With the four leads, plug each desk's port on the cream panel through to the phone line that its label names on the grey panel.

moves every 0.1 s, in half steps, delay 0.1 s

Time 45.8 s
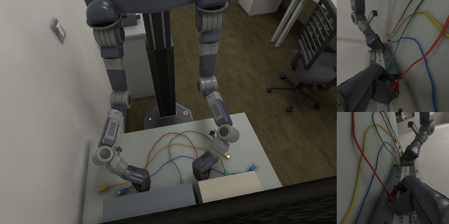C557 R466687273515576436599494515007t515532625i516561626m507545563r490543556l478542551e434656374 L530687284506576435598506516007t515469624i515439625m507456563r490458556l477459551e544657394

Rm500501504r500497503l500500503 Lt500502500m500501505l501502505
Rm500500505r500498506l501498505 Lt500501501m499501504r500501506l501501504
Rm500498507r500499504l500499503 Lm499500507r500501504l501502504
Rl501498503 Ll501501504
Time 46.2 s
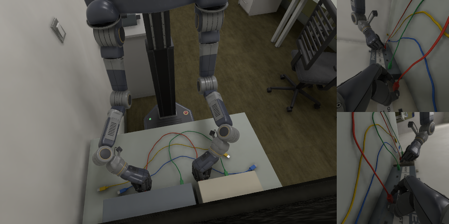C557 R466687273515576436599494515012t515528624i515566626m507545568r490540561l478540555e434656374 L530687284506576435598506516011t515472624i515435626m506457568r490459561l478460555e544657394

R499494504t500494500i500505500m499499504r500500502l501499503 L499496504500498500500t500506500i500495500m500500505r500500502l500500504
R499488508500504500500 L499488508500496500500m500500502r500500502
R498480514500508500500m500500502r500500502l500500502 L498478514500492500500m500500502r500500502
R499470520500512500500r500500502 L498468522500486500500r500500502
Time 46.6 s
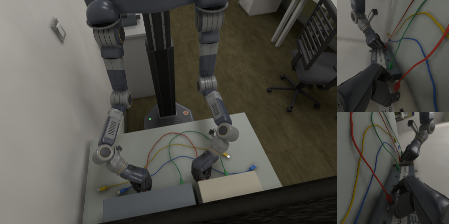C557 R466686274514576436599494514017t515524625i515569626m506543573r490540563l479539558e434657375 L529686285507576435598506518017t515476625i515431626m506457573r490459563l478461559e544658395

R496466524500518500500m500500501r500500502l500500501 L505464529500480500500r500500502
R491466527500522500500 L515466533502474498500
R485472530500526502500 L527474535502470498500t500507500i500493500
R481482529500530502500 L540484537503468496500t500515500i500484500
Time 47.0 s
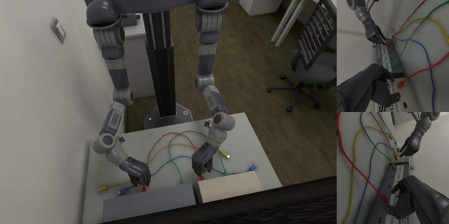C557 R464679279504576435600494499020t515522624i515571626m506543574r490540566l479539559e435660382 L532679291519576438594505535020t515478624i515429626m506457574r490459565l478461559e543660401

R477492529502530502500 L548492539505466497500t500515500i500484500
R473496528502530502500 L552496539505464497500t500510500
R473498526500532502500 L554498539505464497500
R473500526500532502500 L552498539505466497500
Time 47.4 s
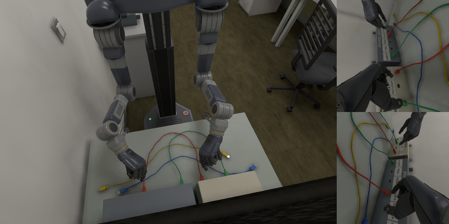C557 R458677285487576436597496475020t515522624i515571626m506543574r490540566l479539559e436663392 L543677300536577448581501558044t515493625i515412626m506457574r490459566l478461559e542663410

R471500528502532502500 L552498539505466497500
R471500528502532502500 L555498538505464495500
R474500520500532502500 L556500532505464495500
R476504510500532502500 L553504521505466497500
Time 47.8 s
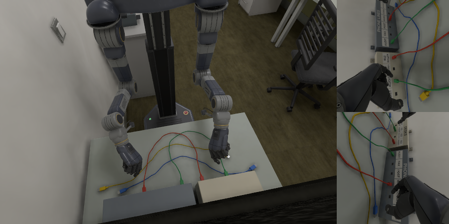C557 R451677291471576442588497453020t515522624i515571626m506543574r490540566l479539559e437664401 L556677308550578462563497577045t515494625i515412626m506457574r490459566l478461559e541664416

R478510496502532502500 L553510509505466497500
R483516481502532502500 L556514495505464497500
R487520469500532502500 L556518483503464496500
R486522461500532502500 L555520477503464496500
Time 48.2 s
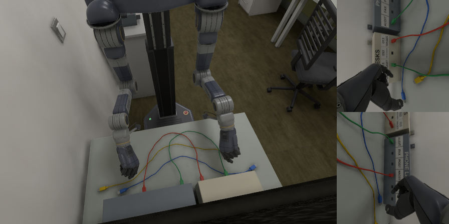C557 R446680289457576451574499433020t515522624i515571626m506543574r490540566l479539559e438664402 L568680310560578480540493591045t515494625i515412626m506457574r490459566l478461559e541664415

R487522457500530500500 L555522475505466497500
R487522457500532500500 L555522473505466497500
R488520462500530502500 L553520474503468496500
R491518466500526502500 L546516479501472496500
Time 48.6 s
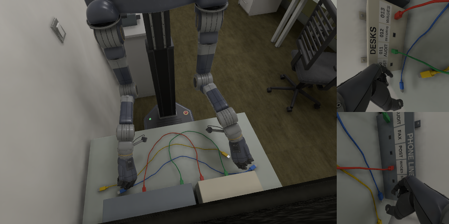C557 R442685280446576463556499417020t515522624i515571626m506543574r490540566l479539559e439663394 L581685304564576499515489598045t515494625i515412626m506457574r490459566l478461559e541662405

R492514474500520502500 L535512486501478496500
R494508485500514500500 L524508490500484498500
R495504493500508500500 L513504494500492498500
Li500499499
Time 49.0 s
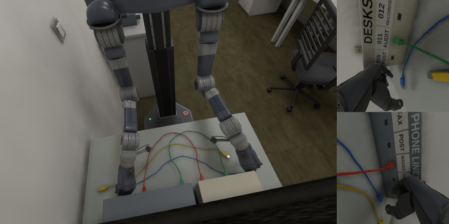C557 R441688275441576471544500410020t515522624i515571626m506543574r490540566l479539559e442661387 L588688301565575510499488599045t515494625i515413626m506457574r490459566l478461559e541659397

L498498500500500500500i500498499
hold
hold
L502506500500492500500i500496500
L506516501500484500500
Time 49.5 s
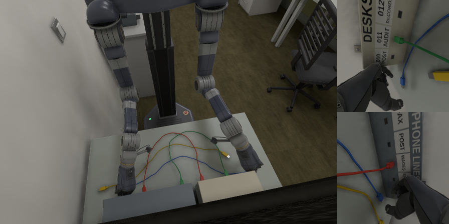C557 R441688274441575472543500410020t515522624i515571626m506543574r490540566l479539559e442661386 L589688302565575510498488599044t515494625i515414625m506457574r490459566l478461559e542658396

L508526503500480500500
L509532506500480500500i500498499
L507530505502486500500i500499499
R500498502 L503522507i500501500
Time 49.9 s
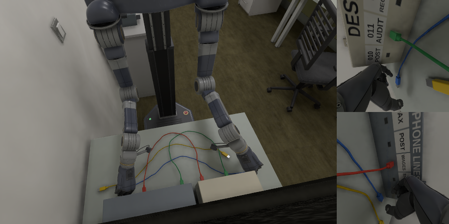C557 R441689274441575472543500410020t515522624i515571626m506543574r490540566l479539559e442661386 L590693302563575519485488598046t515494625i515410625m506457574r490459566l478461559e541657394

L496512513i500502501
L490504523t500497500i500507501
L487500528t500489500i500513500
L487500530
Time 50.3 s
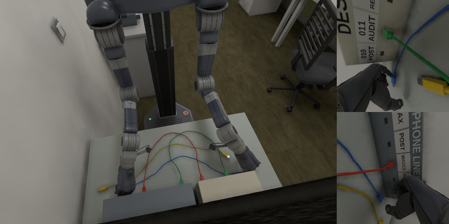C557 R441688274441575472543500410020t515522624i515571626m506543574r490540566l479539559e442661386 L590697305563575521483487598042t515493625i515415626m506457574r490459566l478461559e541658396

L486500532t500490500i500511500
L486496532t500491500i500505500
L490486525500498500500t500498500i500505500
L493476515498496500500t500497500
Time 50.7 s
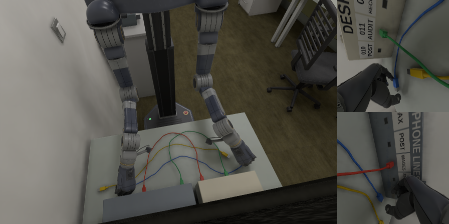C557 R441688274441575472543500410020t515522624i515571626m506543574r490540566l479539559e442661386 L587696312563575521483488598023t515480625i515427625m506457574r490459566l478461559e540661403

L497476506498488500500t500498499i500505499
L498480500498480498500t501490498i501510498m500500498r500500498l501500498
L499488494496472497500t500498500i500502500m500499500r500501500l501500500
L499496494494466497500t500501501i500496501m500500501
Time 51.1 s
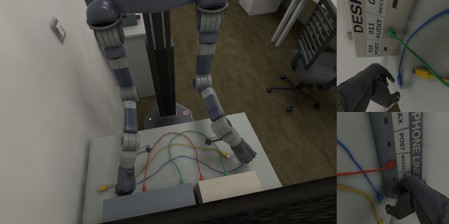C557 R441688274441575472543500410020t515522624i515571626m506543574r490540566l479539559e442661386 L586692313561575526472490595014t516474623i516435624m506457573r490459565l479461558e539660402

L501498494494464497500
L501498494494466497500r500500501
L501496494494466497500i499499500e487476455
L501496496494466497500
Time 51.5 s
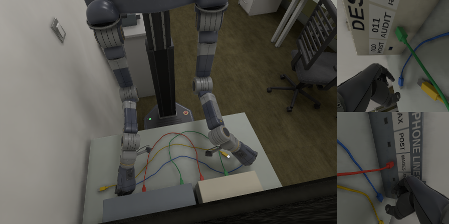C557 R441688274441575472543500410020t515522624i515571626m506543574r490540566l479539559e442661386 L586692311554575538447494585019t515477625i516429625m506457575r490460566l479461559e538657393

L499498494494466497500
L501498494494466497500
L503496496496472497500
L502498498498482498500
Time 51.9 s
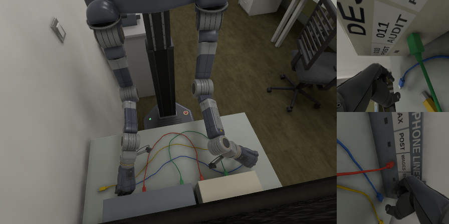C557 R441689274441575472543500410020t515522624i515571626m506543574r490540566l479539559e442661386 L586692310544575548427499569019t515477625i515429625m506457575r490460566l479461559e536651383

L500498502498490500500
hold
L500498502
hold
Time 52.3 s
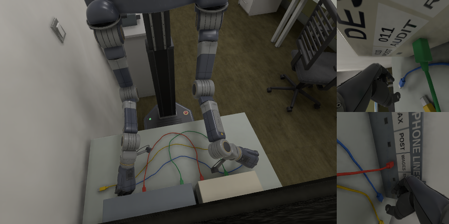C557 R441688274441575472543500410020t515522624i515571626m506543574r490540566l479539559e442661386 L586691310541576551423500564019t515477625i515429625m506457575r490460566l479461559e536648380

L502500500500502500500
R500506502 L504502499500504498500
R500516502498502500500 L507508497500506498500
R498526502 L509514495500508500500
R498530502500502500500t500504500i500496500 L509520495500510500500t500497500i500504500
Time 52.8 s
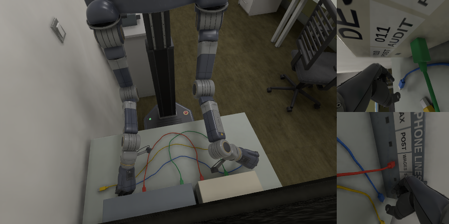C557 R441690274441575472543500410020t515522624i515571626m506543574r490540566l479539559e442661387 L586692310543575550424500565019t515477625i515429625m506457575r490460566l479461559e537648380

R500528502500502500500t500505499i500494499 L507520497t500494499i500505499m500500499r500500499
R502522502t500503500i500497500 L502518500t500498500i500503500m500500499r499500500
R500516502t500504499i500495499 L500512500m500499500
R500510502t501509498i502490497m500500497r500501498l500501498 L500508502m500500501
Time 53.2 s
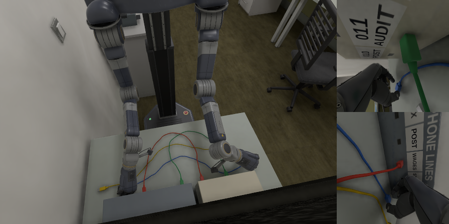C557 R440696274440575472542500409014t515526624i515567625m506543574r490540566l479539559e442661387 L588696308545575548428500569014t515473624i515433625m506457574r490460566l479461559e538649380

Rt500500501i500501500m500500501r500500501l501500500
Rt500497501m500500501r500500501l500500501
Rt500499501i499501501 Lt500495500i500505500
Rt500504500 Lt500494500
